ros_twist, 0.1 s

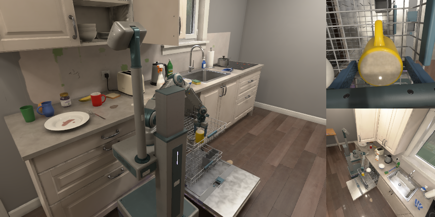R 47 -539 648, 0 0 -100, -100 -10 0, 90. Base. Camera -805 620 1508, 69 -60 -40, -66 -75 -1

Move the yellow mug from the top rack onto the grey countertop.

twist: {linear: {x: 0.000, y: 0.000, z: 0.000}, angular: {x: 0.00, y: 0.00, z: 0.00}}
gripper: {position: 0.050}
cmd_vel: {linear: {x: 0.000, y: 0.000}, angular: {z: 0.00}}
